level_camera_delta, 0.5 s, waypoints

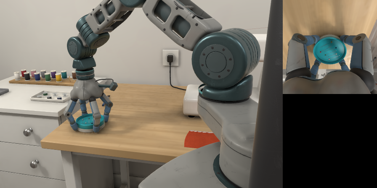R -191 375 804, 0 100 0, -86 0 -51, 88, tips 0 -53 157, 53 0 157, 0 54 157, -54 0 157. Camera 1136, -1 33 94, 100 4 0

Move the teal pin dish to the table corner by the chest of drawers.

R500500500500500500541t500479500i521500500m500521500r479500500
